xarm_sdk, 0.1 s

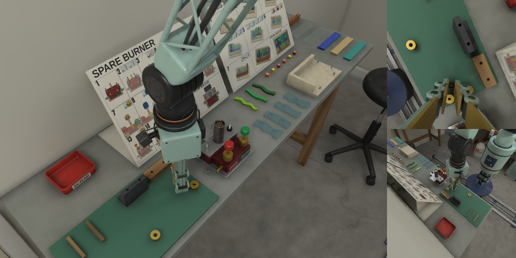R 753 -38 48, 0 -1 -100, 83 -55 0, 14. Camera 408 293 753, 46 -51 -73, -74 -67 0
arm.set_servo_cartesian([753.1, -38.4, 47.7, 179.8, 0.8, 56.4])
arm.set_gripper_position(68)

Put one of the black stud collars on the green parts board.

arm.set_servo_cartesian([752.6, -35.0, 36.7, 180.1, 0.2, 55.4])
arm.set_gripper_position(0)
